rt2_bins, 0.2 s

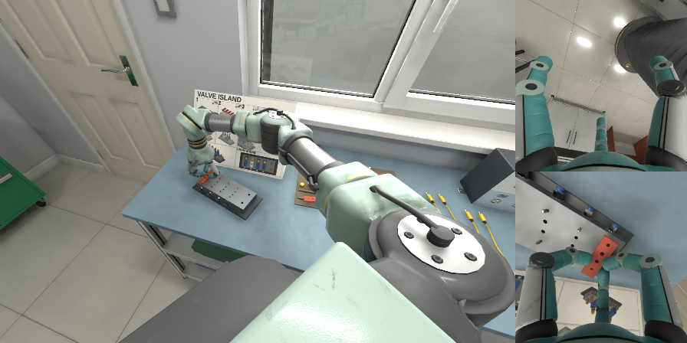R 626 -217 828, 0 0 -100, 94 33 0, 16, tips 0 -23 134, 9 5 130, -10 10 132. L 310 330 1097, 0 0 -100, 0 -100 0, 142, tips 0 82 147, 71 -41 147, -71 -41 147. Base. Head -38 46. Camera 89 -48 1392, 55 -43 -72, -61 -79 0

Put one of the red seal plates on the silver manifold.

0 128 127 127 128 135 128 253 128 128 128 128 128 128 128 128 128 128 128 128 128 128 128 0 128 128 128 128 128 128 128 128 128 128 128 128 128 128
